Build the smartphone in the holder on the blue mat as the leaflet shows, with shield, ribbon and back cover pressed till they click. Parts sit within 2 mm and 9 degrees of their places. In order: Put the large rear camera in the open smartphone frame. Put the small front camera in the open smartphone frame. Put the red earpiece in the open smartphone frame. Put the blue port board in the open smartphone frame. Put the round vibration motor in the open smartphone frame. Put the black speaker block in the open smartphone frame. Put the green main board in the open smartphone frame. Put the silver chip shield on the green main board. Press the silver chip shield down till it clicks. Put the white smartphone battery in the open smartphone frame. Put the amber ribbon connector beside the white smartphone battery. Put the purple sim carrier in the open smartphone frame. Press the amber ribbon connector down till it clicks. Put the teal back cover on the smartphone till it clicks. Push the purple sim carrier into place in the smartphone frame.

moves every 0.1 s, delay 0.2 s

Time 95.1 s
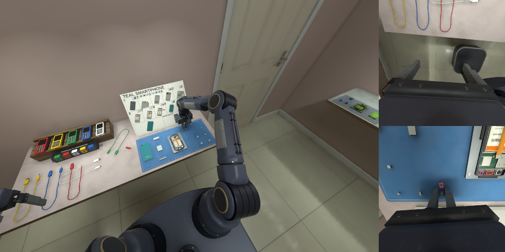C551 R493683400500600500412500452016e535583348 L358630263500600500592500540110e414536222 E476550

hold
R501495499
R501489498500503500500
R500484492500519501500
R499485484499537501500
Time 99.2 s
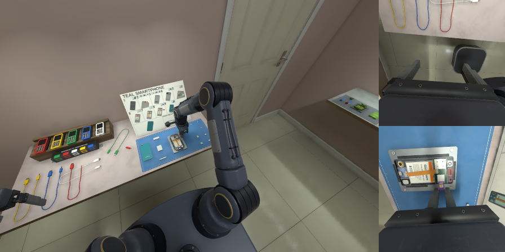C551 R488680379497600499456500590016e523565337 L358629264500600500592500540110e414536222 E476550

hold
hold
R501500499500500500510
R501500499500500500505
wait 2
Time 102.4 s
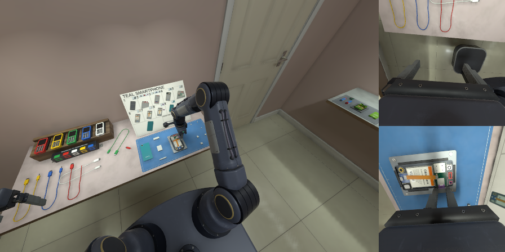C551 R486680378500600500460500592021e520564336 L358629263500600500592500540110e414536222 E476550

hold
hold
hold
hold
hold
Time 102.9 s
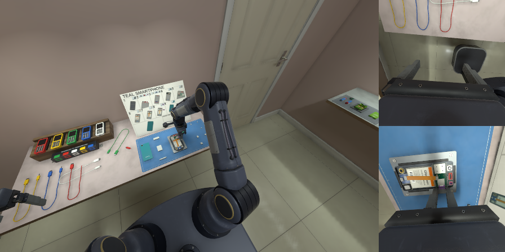C551 R486680377500600500460500592016e520564336 L358629263500600500592500540110e414536222 E476550

R500499500500500500496
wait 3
R502500500
R503500500
R505499501
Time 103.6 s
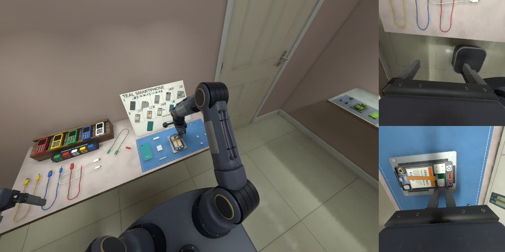C551 R486680378500600500460500591016e520564336 L358629263500600500592500540110e414536222 E476550

R505499501
hold
R502500500500500500510
R501499499500500500505
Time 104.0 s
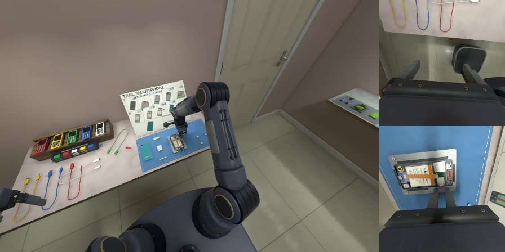C551 R487680378500600500460500592016e521564336 L358629263500600500592500540110e414536222 E476550

hold
hold
hold
R501500500
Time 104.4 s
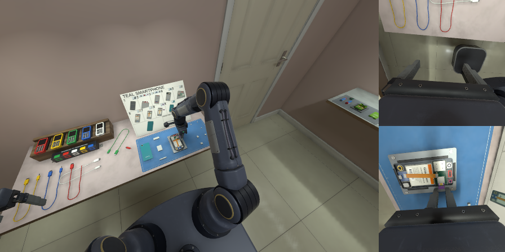C551 R487680378500600500460500592024e521564336 L358629263500600500592500540110e414536222 E476550

hold
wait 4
R501495499
R500490498501502500500
R498487495501516500500
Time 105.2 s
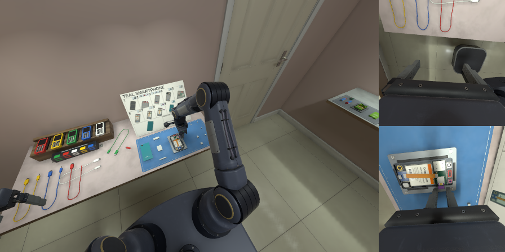C551 R487680378500600500460500592021e521564336 L358629263500600500592500540110e414536222 E476550

R497488491500533500495e486488487
R495491487500543500500
R494494485500545500500
R494496484500546500500
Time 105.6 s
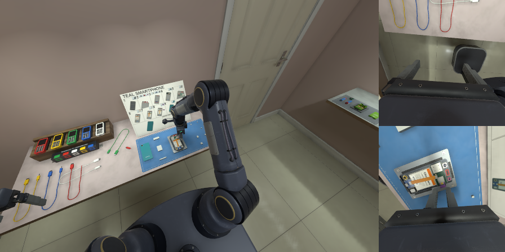C551 R486676376500600500489500599021e519561333 L358630264500600500592500540110e414536222 E476550

R495497483500547500500
R495499483500546500500
R495502484500545501500
R495506486500544501500
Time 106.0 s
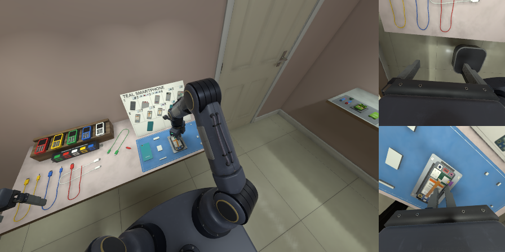C551 R484675369500600500552499585016e511557326 L358630264500600500592500540110e414536222 E476550

R496509488500538500500
R498507492500523500500
R500502497500509500500
hold
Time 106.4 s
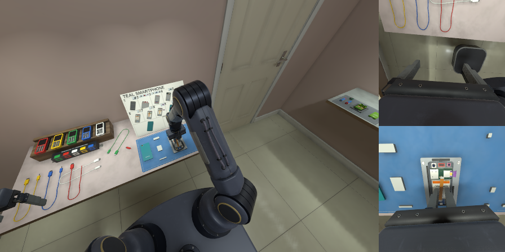C551 R481677364500600500590500543016e503556321 L358630264500600500592500540110e414536222 E476550

hold
hold
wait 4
R502501495
R504503491
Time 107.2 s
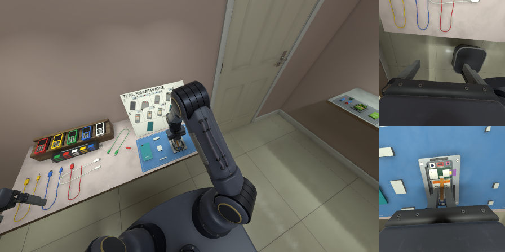C551 R481678364500600500591500541016e502557321 L358630264500600500592500540110e414536222 E476550

R504504492
R502503497
R501502499
hold
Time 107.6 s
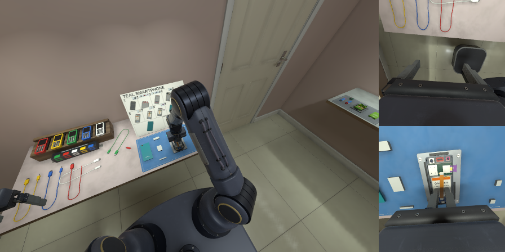C551 R482679361500600500591500541016e502556320 L358630264500600500592500540110e414536222 E476550

hold
R501499499500500500492
hold
hold
R501500500
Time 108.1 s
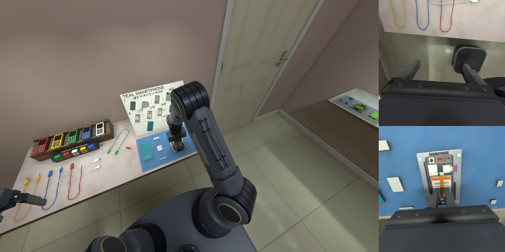C551 R482679361500600500591500541014e502557320 L358630264500600500592500540110e414536222 E476550

hold
hold
R501499499
hold
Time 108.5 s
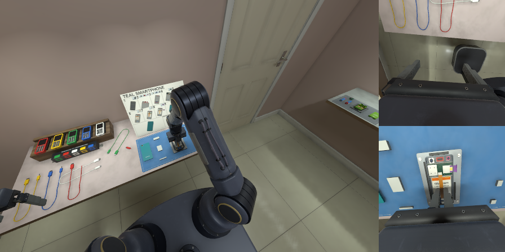C551 R482679361500600500591500541008e502557320 L358630264500600500592500540110e414536222 E476550

hold
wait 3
R502500500
hold
hold
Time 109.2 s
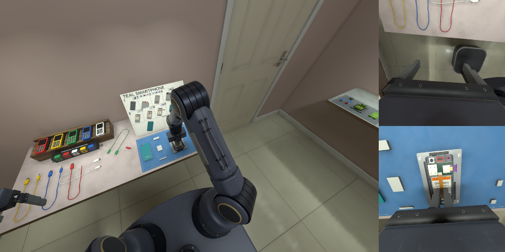C551 R482679361500600500591500541008e502557320 L358630264500600500592500540110e414536222 E476550

hold
L510501509501505498500
L519504519502510497500
L527506528502513496500
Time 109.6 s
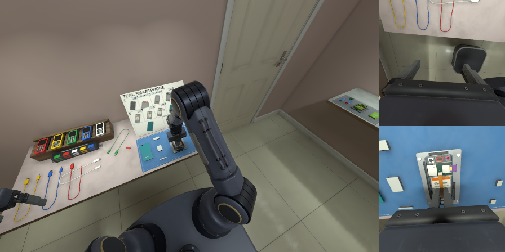C551 R482679361500600500591500541008e502557320 L358630264500600500592500540110e414536222 E476550

L530507532503514495500
L533508535503514495500
L536509538504515495500
L538510540504515495500
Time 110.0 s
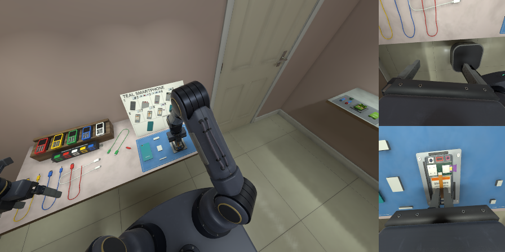C551 R482679361500600500591500541008e502557320 L367632274506600502597494524110e413536224 E476550

L538510540504515495500
L538510541505514496500
L537509540505513496486
L538510540505514496500
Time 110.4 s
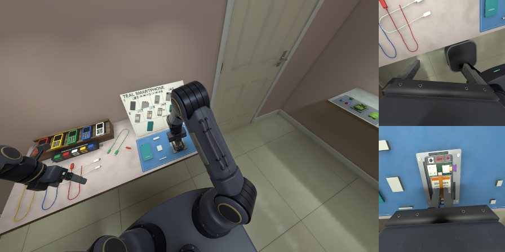C551 R482679361500600500591500541008e502557320 L382637290514599505599486502110e409538230 E476550

L538510540505514496500
L538510540506513496500
L537510540506513496500
L537511539506513496500
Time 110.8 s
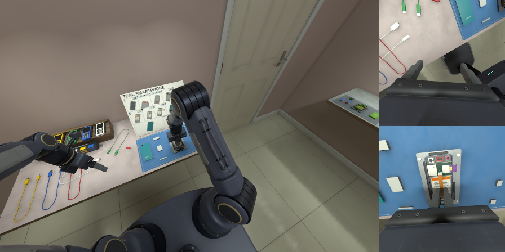C551 R482679361500600500591500541008e502557320 L398641307521597508596481482096e404541239 E476550

L537511540506513496500
L538511540506513497500
L537511540507513497500
L536512539507512497500
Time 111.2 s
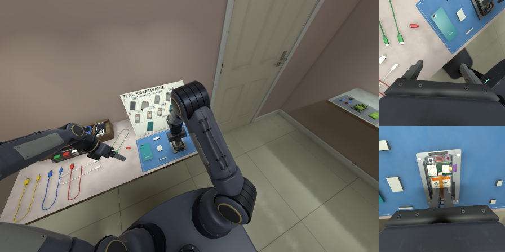C551 R482679361500600500591500541008e502557320 L413646323528595511590477463096e400546252 E476550

L537512540507512497500
L537512540507512497500
L537513540508513497500
L536513539508512497500
